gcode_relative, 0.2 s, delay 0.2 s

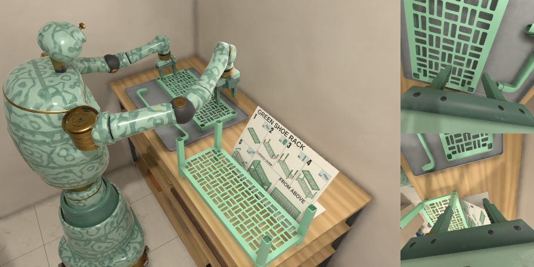R 643 -231 1072, 9 -1 -100, 100 0 9, 70. L 647 328 884, 9 0 -100, -100 0 -9, 70. Base. Camera 13 -1050 1825, 38 63 -68, 85 -53 -1

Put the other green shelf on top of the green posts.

T1 G91 G1 X0.4 Y-0.2 Z0.2
M100 (base) 16.4 26.9 0.0
